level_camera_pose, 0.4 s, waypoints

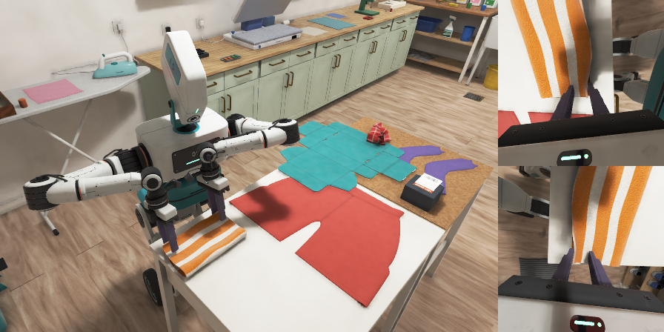R -237 916 795, 16 98 -15, 69 -22 -69, 36. L -84 916 945, 15 98 -16, -68 22 70, 34. Base. Camera 1099, 2 59 81, 100 -3 0
R441729449516598485569478431036 L479729486515598484432522570034 B500500500

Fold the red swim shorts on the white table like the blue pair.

R435728454503600497570495429036 L474728492503600497430504571034
